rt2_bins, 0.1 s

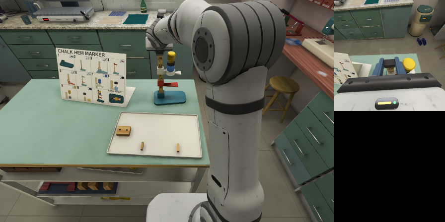R 730 185 319, 78 4 -63, 5 -100 0, 30. Base. Camera 4 150 666, 68 0 -73, 0 -100 0

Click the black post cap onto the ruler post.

0 128 128 128 128 128 128 254 128 128 128
